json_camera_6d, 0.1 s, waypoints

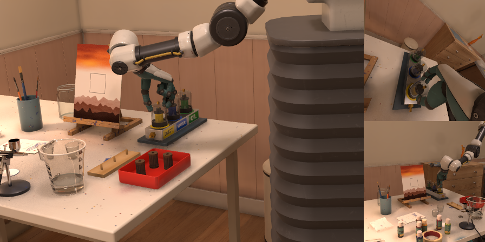R -70 -47 1782, 6 95 31, 81 -23 54, 40, tips 15 20 124, 24 74 126, 7 74 125, -10 42 56, -22 41 51. Base. Camera 1338, -6 -95 -31
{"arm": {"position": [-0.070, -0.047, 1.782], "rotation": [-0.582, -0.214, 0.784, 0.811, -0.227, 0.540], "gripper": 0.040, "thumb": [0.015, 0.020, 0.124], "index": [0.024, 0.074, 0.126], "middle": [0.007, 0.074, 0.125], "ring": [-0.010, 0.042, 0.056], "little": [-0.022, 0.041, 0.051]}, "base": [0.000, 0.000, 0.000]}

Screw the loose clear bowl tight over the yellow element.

{"arm": {"position": [-0.070, -0.047, 1.782], "rotation": [-0.618, -0.202, 0.760, 0.784, -0.237, 0.574], "gripper": 0.027, "thumb": [0.015, 0.020, 0.124], "index": [0.024, 0.074, 0.125], "middle": [0.007, 0.075, 0.125], "ring": [-0.009, 0.041, 0.057], "little": [-0.021, 0.041, 0.052]}, "base": [0.000, 0.000, 0.001]}
